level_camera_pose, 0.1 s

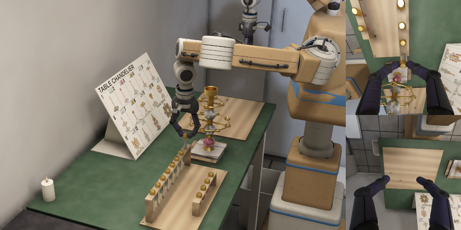R 308 670 1862, 1 100 0, -36 0 -93, 60, tips 0 -39 146, 0 38 147. L 43 788 1406, 3 100 6, -93 0 37, 13, tips 0 15 146, 0 -15 146. Base. Camera 934, 0 45 89, 100 0 0
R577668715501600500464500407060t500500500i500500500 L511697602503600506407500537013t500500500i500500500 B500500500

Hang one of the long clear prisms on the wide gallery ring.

R577668715500600500464500407061t500499500 L511685602503600506408500538000t500490496i500515494
